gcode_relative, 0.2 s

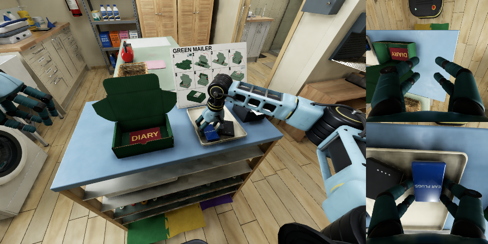R 509 -240 900, 9 0 -100, -5 100 0, 53, tips 18 -33 131, 19 37 131, -19 35 131, -19 -34 131. L 485 275 1100, -1 -27 -96, 0 96 -27, 29, tips 19 23 131, 19 -22 131, -19 -23 131, -19 22 131. Base. Camera 133 -20 1349, 70 -18 -70, -25 -97 0

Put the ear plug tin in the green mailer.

T1 G91 G1 X0.0 Y0.0 Z0.0 A0.0 B0.0 C0.0 S35.5
T1 M100 (thumb) 0.0 10.5 -2.1
T1 M100 (index) 0.0 -15.1 -4.1
T1 M100 (middle) 0.0 -15.5 -4.4
T1 M100 (ring) 0.0 15.2 -4.6
T2 G91 G1 X0.0 Y0.0 Z0.0 A0.0 B0.0 C0.0 S29.5
